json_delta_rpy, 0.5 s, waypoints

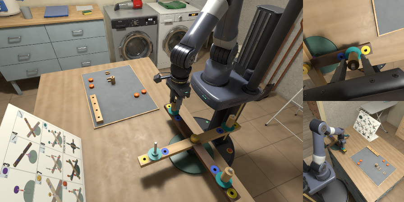R 409 176 137, 0 0 -100, 6 -100 0, 38. Base. Camera 696 637 636, -26 -69 -67, -94 34 2

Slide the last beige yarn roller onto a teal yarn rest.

{"arm": {"position": {"x": 3.3, "y": -6.2, "z": 40.8}}}
